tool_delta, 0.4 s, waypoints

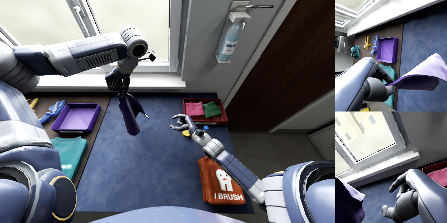R 30 553 325, -88 40 26, 24 -11 96, 19, tips 15 23 124, 15 72 125, 6 44 74, -10 40 66, -22 40 59. L -194 386 356, -8 89 -46, 76 -24 -60, 0, tips 14 -44 124, 16 -54 126, 6 -45 63, -10 -43 56, -22 -42 51. Base. Head 0 54. Camera 754, 0 81 58, 100 0 0

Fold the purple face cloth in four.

R500500500500500500501t500500500i500500500m500500499r500500499l500500500 L500500500500500500501t507460475i511546469m500500500r500500500l500500500 B500500500
